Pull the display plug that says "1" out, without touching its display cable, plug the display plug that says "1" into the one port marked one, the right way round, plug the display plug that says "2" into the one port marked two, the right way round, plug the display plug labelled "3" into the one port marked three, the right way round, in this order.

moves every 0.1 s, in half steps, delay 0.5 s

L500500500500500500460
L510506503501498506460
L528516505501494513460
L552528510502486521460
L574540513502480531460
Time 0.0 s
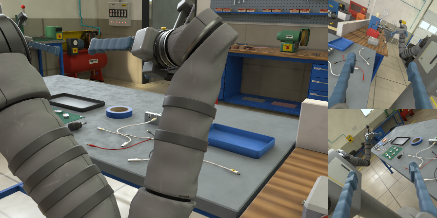C516 R480527423442522579578542546124e492585340 L401532522579508439443476422124e319586511

L591548518502474538460
L601556520504470542460e519474538
L606560524503466544464e529474542
L608562525506464543500e538470547
L608562525504462542500e546468550
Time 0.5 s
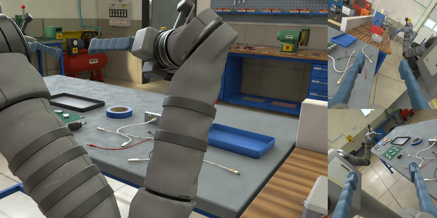C516 R480527423442522579578542546124e492585340 L408536524581518445451471418082e319584514

L606562524506460541500e556466549
L606562524504458540500e569468549
L605562525505456538500e582468546
L605562525506454536500e595470543
L605562525507454535500e603466538
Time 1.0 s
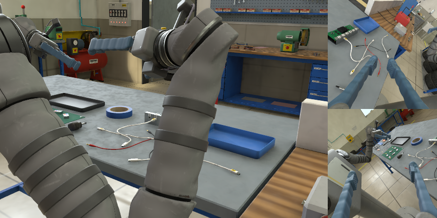C516 R480527423442522579578542546124e492585340 L432549528581547465483462409024e326578524

L606564524508454533500e602450540
L605564525510452531500e602434543
L603566524512452531500e605422538
L600568524514450529500e614418529
L598570525513450526500e622416518
